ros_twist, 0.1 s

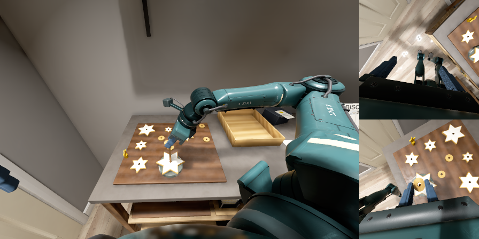R 390 -185 176, 35 35 -87, 70 -72 -1, 29. L 356 217 290, 0 0 -100, 0 -100 0, 110. Base. Head -32 36. Camera 103 -47 512, 68 -43 -59, -54 -84 0

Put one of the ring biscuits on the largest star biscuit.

right_twist: {linear: {x: 0.003, y: -0.004, z: -0.022}, angular: {x: 0.00, y: 0.00, z: 0.00}}
right_gripper: {position: 0.027}
left_twist: {linear: {x: 0.000, y: 0.000, z: 0.000}, angular: {x: 0.00, y: 0.00, z: 0.00}}
left_gripper: {position: 0.110}
cmd_vel: {linear: {x: 0.000, y: 0.000}, angular: {z: 0.00}}
head: {pan: 0.00, tilt: 0.00}
